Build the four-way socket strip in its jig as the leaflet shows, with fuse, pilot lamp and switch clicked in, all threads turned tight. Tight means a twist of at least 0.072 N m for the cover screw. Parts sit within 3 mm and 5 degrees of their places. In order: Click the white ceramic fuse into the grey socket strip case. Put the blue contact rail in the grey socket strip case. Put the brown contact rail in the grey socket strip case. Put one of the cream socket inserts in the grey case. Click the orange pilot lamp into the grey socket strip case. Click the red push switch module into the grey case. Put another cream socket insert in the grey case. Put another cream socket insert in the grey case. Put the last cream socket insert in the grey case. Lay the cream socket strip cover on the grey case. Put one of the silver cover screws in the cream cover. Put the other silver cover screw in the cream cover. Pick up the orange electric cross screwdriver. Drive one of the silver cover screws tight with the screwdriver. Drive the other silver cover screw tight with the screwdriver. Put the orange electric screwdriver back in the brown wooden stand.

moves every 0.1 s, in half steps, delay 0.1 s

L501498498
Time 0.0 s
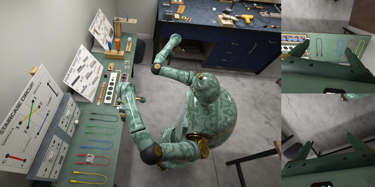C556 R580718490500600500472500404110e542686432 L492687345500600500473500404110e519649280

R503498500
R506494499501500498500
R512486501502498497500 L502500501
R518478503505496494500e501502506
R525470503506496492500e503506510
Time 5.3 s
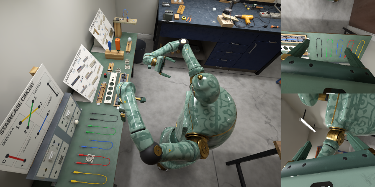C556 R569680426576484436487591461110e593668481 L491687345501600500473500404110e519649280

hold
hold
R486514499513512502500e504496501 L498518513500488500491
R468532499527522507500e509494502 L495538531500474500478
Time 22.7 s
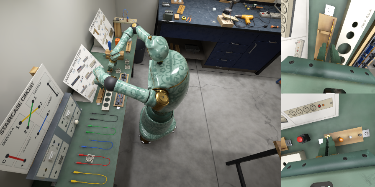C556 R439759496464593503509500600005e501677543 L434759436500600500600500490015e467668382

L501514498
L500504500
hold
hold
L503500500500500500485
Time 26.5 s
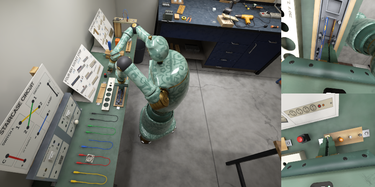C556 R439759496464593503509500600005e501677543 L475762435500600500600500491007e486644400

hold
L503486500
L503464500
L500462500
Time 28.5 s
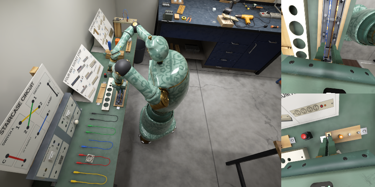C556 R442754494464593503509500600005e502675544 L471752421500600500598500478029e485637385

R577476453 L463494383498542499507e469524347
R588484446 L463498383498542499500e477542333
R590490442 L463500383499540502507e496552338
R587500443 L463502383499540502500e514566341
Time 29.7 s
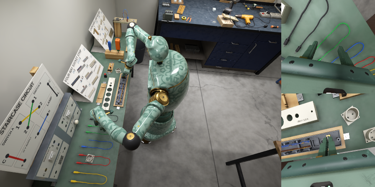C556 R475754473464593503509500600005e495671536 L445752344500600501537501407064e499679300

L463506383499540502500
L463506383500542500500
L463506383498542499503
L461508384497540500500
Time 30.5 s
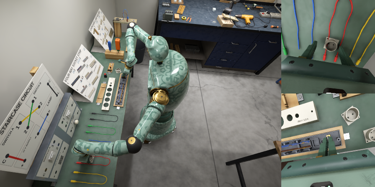C556 R475754473464593503509500600005e495671536 L430756296501600501485501401067e501686298

L494500491499500502500
hold
L500498500
hold
hold
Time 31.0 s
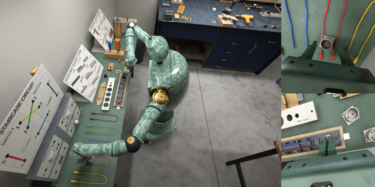C556 R475754473464593503509500600005e495671536 L429756293500600500484500401067e500686298

hold
hold
L502498501
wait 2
R502504501 L496518505500502500500
R502512501 L491538508500504500500
R502520501499502502500 L494538505
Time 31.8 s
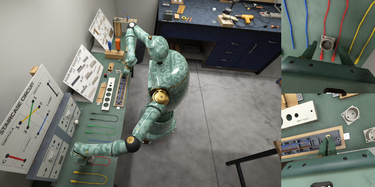C556 R475755473464593503509500600005e495671536 L428759294500600500483500401067e500687299

R502522501 L499528502
R503514500
L502502501
R502504501 L500500500
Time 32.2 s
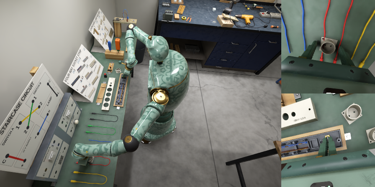C556 R475758473463593503510500600005e494674535 L428764294500600500482500402067e498689300

hold
hold
L502498501500500500460
L502498501500500500460
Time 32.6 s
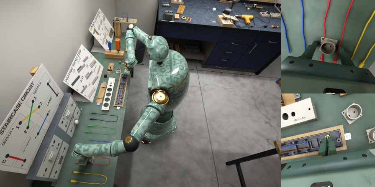C556 R475758473463593503510500600005e494674535 L428764294500600500482500402067e498689300

L500498500500500500460
L500498500500500500490
L500500500500500500490
L500500500500500500490
hold
L502498501
hold
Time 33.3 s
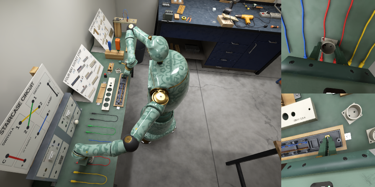C556 R475758473463593503510500600005e494674535 L428764294500600500482500402041e497689300

hold
hold
R502502501501500498510
R502502501501500498507
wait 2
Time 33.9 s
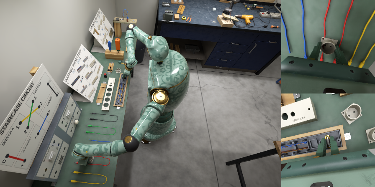C556 R475758473464593504510500600012e494674535 L428764294500600500482500402041e498689300

R500496500
R500486500
R500482500
R502488501
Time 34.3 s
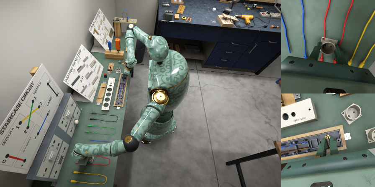C556 R475757473464593504510500600012e494673535 L428764294500600500482500402041e498689300

hold
hold
R501500498500500500488
hold
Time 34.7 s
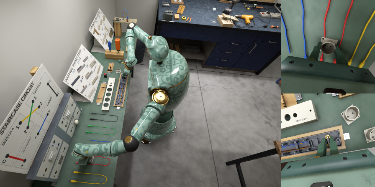C556 R475755473464593504510500600012e495672536 L428764294500600500482500402041e498689300

hold
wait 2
R500504500
R500510500
R502512501
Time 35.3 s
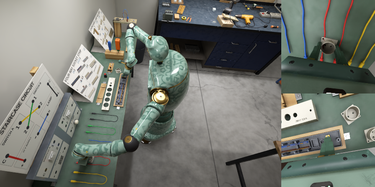C556 R475756473464593504510500600000e494673536 L428764294500600500482500402041e498689300

R502512501
R502512501
R502512501
hold
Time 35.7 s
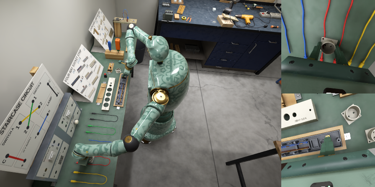C556 R475756473463593504510500600000e494673535 L428764294500600500482500402041e498689300

hold
R502494501498500499520
R499478502
R497478500500500500500
R501490498
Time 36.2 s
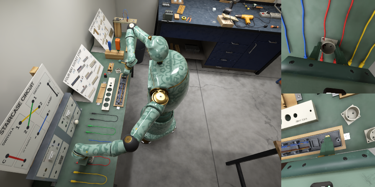C556 R475754473463593503510501600000e495672536 L428764295500600500482500402041e498689300

hold
hold
hold
hold
hold
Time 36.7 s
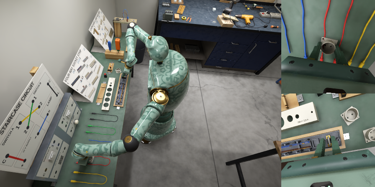C556 R475753473464593503510500600020e495671536 L428764294500600500482500402041e498689300

R492488511501486496500 L500486500e500488500
R478478523500470493503e544480538 L500474500
R466480532501452488500e552478544 L502468501
R459488539504438485500e551492543 L502468501
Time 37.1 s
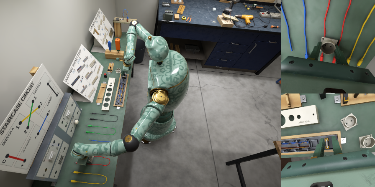C556 R472750476467594498494500600023e500669540 L428760294500600500482500402041e498687300

R453494543505432484500e539510534 L500470500e503490500
R451498546506428485504e522518521 L500472500e505498496
R451500546508428486500e504508505 L501484498e502500497
R451498546511428486500 Le503496500
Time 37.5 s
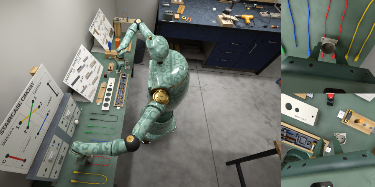C556 R461750486483598488444500583027e508670547 L428754294500600500482500402041e499685299

R451500549514428488500
R453502550514428491500e474500478
R451504549515430494500e471508479 L502500501
R453504547515434496500e471504476
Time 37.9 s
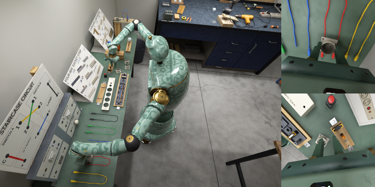C556 R450750497497600492409500542027e504669544 L427754294500600500482500402041e499685299

R461504539512450497500e476504479
R469500529508468499500e485502486
R482500517e492500491
R496500505502496501500
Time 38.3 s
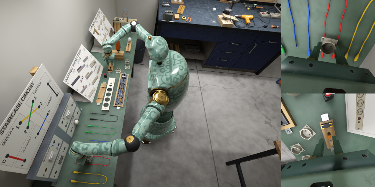C556 R442751505500600499401501510027e499670540 L428754294500600500482500402041e499685299

hold
hold
R500522500
R500544500
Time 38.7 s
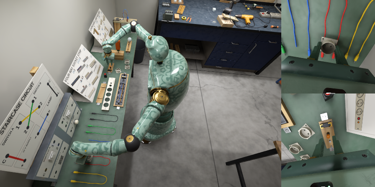C556 R441751505500600500400500509027e499670540 L428754294500600500482500402041e499685299

R500544500
R500532500
R502516501
hold
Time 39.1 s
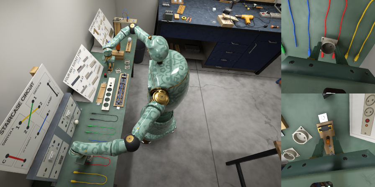C556 R441760505500600500400500510027e497675539 L428754294500600500482500402041e499685299

hold
R503500500500500500473
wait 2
R500498500
hold
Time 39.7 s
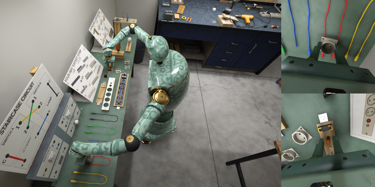C556 R442760505500600500400500509027e497675539 L428754294500600500482500402041e499685299

hold
hold
hold
R502486501
R504472498
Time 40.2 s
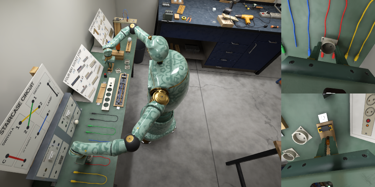C556 R441760505500600500400500510011e497675539 L428754294500600500482500402041e499685299

R515458484
R533450465
R556452442
R576462422
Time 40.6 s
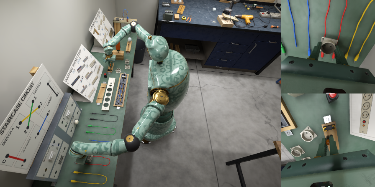C556 R445752501500600500400500509011e499670540 L428754294500600500482500402041e499685299

R584474410
R586486407
R586502407e475490469
R583516412e465496459
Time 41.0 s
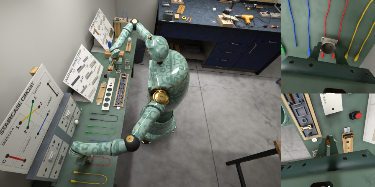C556 R462746482499600500400499509011e499665538 L428754294500600500482500402041e499685299

R562530434
R538538459
R519526482
hold
